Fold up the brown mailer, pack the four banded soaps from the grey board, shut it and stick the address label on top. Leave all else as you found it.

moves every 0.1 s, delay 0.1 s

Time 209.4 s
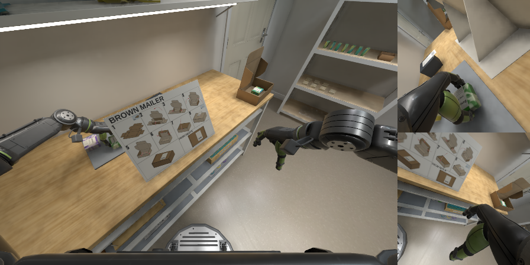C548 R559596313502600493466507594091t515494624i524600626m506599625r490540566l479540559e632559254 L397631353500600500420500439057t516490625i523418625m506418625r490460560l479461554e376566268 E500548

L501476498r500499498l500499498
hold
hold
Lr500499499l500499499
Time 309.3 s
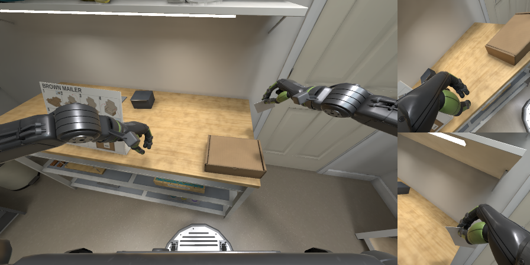C548 R567575361470585543488452587000t516543624i523553625m506554624r490543556l478542551e627543260 L452596317497600494467493406011t515466625i523440625m506440625r490460566l478461559e370552267 E500548

B486460483
B488466486
R497499500500501499500 B491474489
B494481493
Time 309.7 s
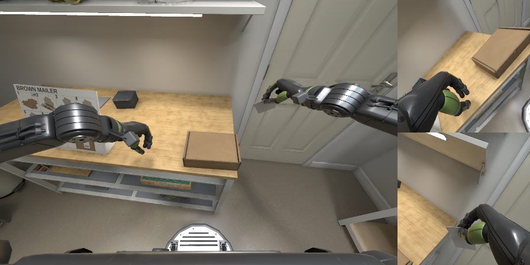C548 R567575362470585543488452587000t516543624i523553625m506554624r490543556l478542551e628542259 L451596317497600494467493406011t515466625i523440625m506440625r490460566l478461559e371552267 E500548

B496489496
hold
hold
hold
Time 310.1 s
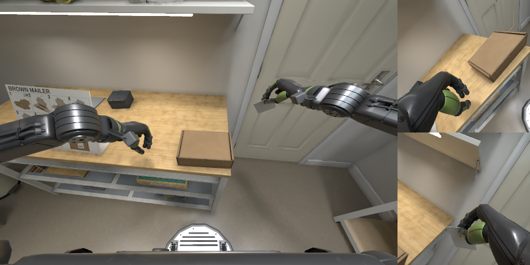C548 R567575362471585543488452587000t516543624i523553625m506554624r490543556l478542551e630542259 L451596317498600494467493406011t515466625i523440625m506440625r490460566l478461559e373552267 E500548

hold
hold
hold
hold
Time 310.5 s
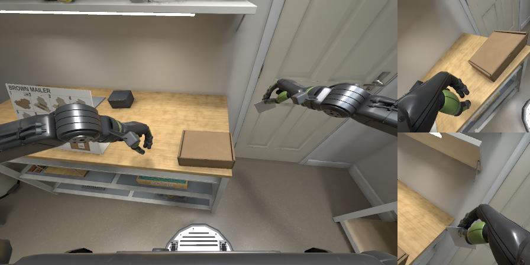C548 R568575361471585543488452587000t516543624i523553625m506554624r490543556l478542551e631543258 L452596317498600494467493406011t515466625i523440625m506440625r490460566l478461559e374552267 E500548

Rt502511496m500495498
hold
hold
R485505491504499504500 L504500506500506500500
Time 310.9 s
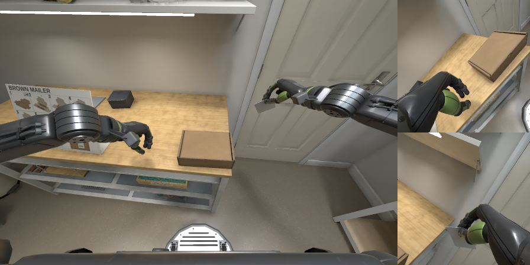C548 R568575361471585543488452587000t515543624i523553625m507554624r490543556l478542551e631543258 L452596317498600494467493406011t515466625i523440625m506440625r490460566l478461559e374552267 E500548

R471512483509498508500 L509501513501511499500
R465515479511497510500 L511502516501513499500
R464514479511497511500 L510502516501514499500
R463513479511497511500 L510502517501514499500
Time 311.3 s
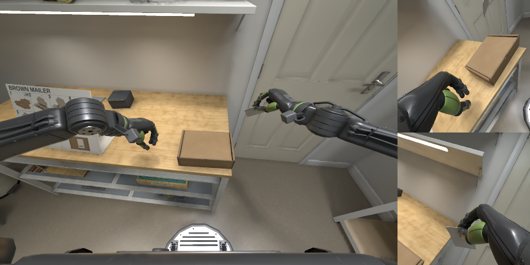C548 R555580355460576552492441580000t515543624i523553625m507554624r490543556l478542551e632548257 L456597323498600495452494412011t515466625i523440625m506440625r490460566l478461559e375552270 E500548

R461515479512496512500 L511502518501514499500
R458517477512496512500 L512502519501515499500
R456518476513496513500 L512502519501517499500
R455518476514496513500 L513503520501517499500
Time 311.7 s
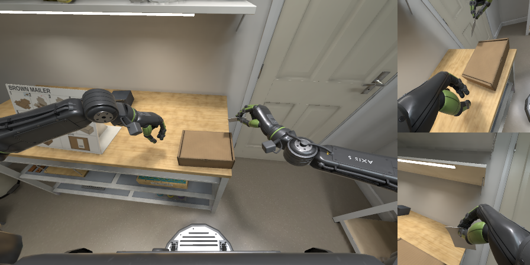C548 R538587346446558560499428569000t515543624i523553625m507554624r490543556l478542551e630559261 L461598331498600496434496425011t515466625i523440625m506440625r490460566l478461559e379554276 E500548

R456519476513496513500 L513503520502517499500
R458521478512496512500 L513503520502517499500
R468524485510497509500 L513502520501517499500
R480527493508498506500 L513502520501517499500e518501520
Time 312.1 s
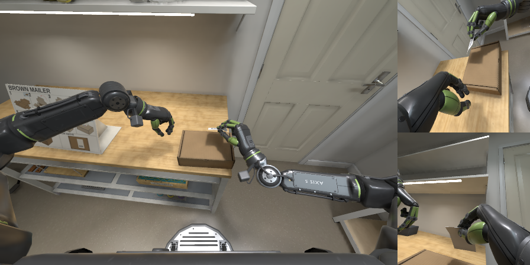C548 R519595337433535565511418556000t515543624i523553625m507554624r490543556l478542551e621578270 L466600340499600498417498445011t515466625i523440625m506440625r490460566l478461559e385556284 E500548

R491519498505498503500 L513503520501517499500e519501520
R497507499 L513502520502517500500e521504520
L513502520502517500500
L512502519501516499500
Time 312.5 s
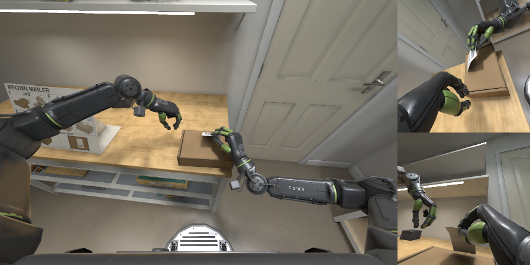C549 R515600336431529566513415551000t515543624i523553625m507554624r490543556l478542551e616587272 L472600349499600499405499467011t515466625i523440625m506440625r490460566l478461559e393556292 E500548

L508502512500510499500
L503500504501504500500
L500499499501501500500
hold
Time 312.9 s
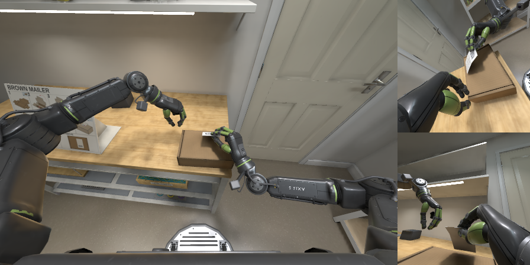C549 R515600336431529566513415551000t515543624i523553625m507554624r490543556l478542551e616586272 L475601354500600500402500480011t515466625i523440625m506440625r490460566l478461559e400558297 E500548

hold
R500505498 L499499499
R500511497e497502501
R500512495498500500500
